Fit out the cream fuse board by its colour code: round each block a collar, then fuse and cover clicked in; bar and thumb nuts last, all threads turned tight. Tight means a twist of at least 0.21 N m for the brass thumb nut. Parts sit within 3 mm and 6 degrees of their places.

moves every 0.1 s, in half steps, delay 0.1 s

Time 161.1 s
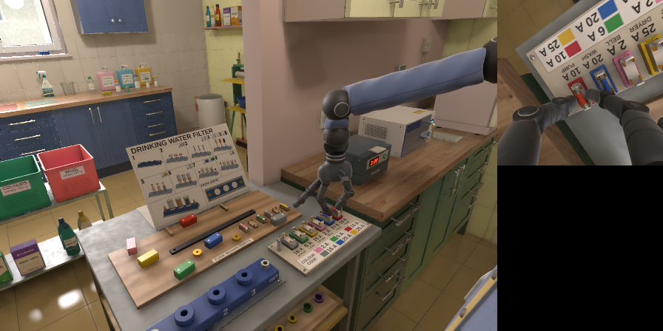C524 R571643469506600505401506490066t500484677i515517677m485629653e667525451

Ri500499501
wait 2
R500484497496500507500
R499474499492502511500
R497472497493508510500
R491478495497518503500e506494497
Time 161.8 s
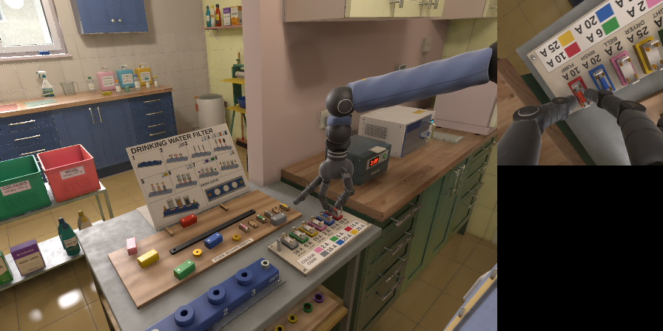C524 R571640469501600502400501490065t500484677i515515678m485629653e671525450

R484486493500542500500e489492503
R482490496500566500500e487498504
R489496500500572500500
R496502501500564500500
R500506500500538500500
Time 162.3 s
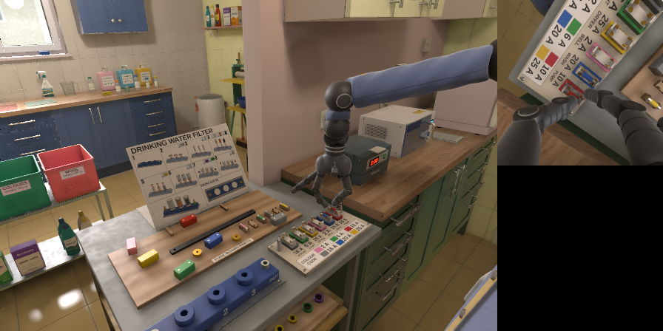C524 R568637469500600500406500533065t500484677i515515678m485629653e670524450

R499508499
R497510497
R497514497500500500500
R500518497
R500520497
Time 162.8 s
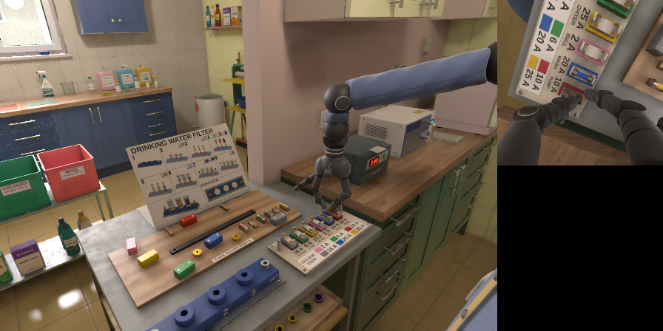C524 R568639469500600500413500549065t500484676i515515678m485629653e669526451

Rt500499501
R497514497t500497502
hold
Rt500498502
Rt500499501
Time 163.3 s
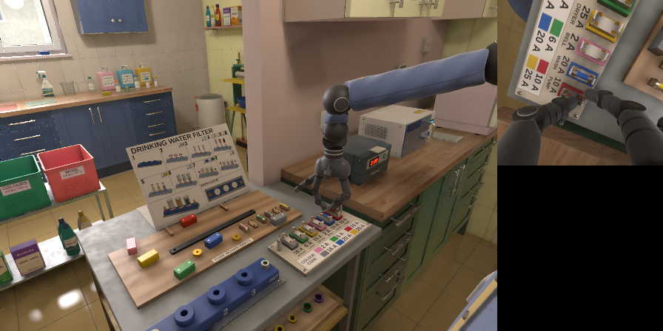C524 R568640469501600499413501549065t500484676i515515678m485629653e668526451

R499520496
R499524496
hold
hold
R499528496t500499501
R499532496
